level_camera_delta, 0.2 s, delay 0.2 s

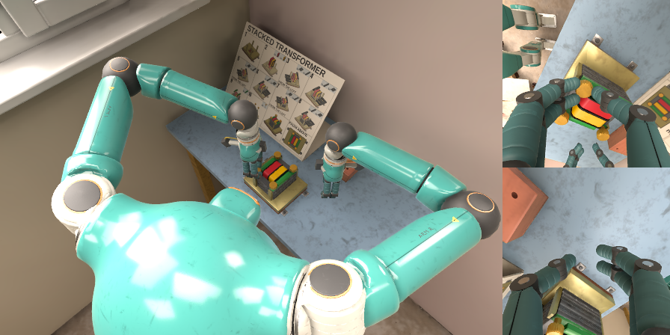R 178 840 464, 0 100 -1, -3 -1 -100, 25, tips 0 -22 145, 12 21 147, -12 20 146. L -28 803 512, 10 99 -1, 30 -2 95, 13, tips 0 15 145, 12 -15 146, -12 -15 146. Base. Camera 916, -5 84 54, 100 6 0

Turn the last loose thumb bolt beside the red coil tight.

R500500500t500500500i500500500m500501500 L502500498512610498487t500487495i500510497m500508498 B500500500
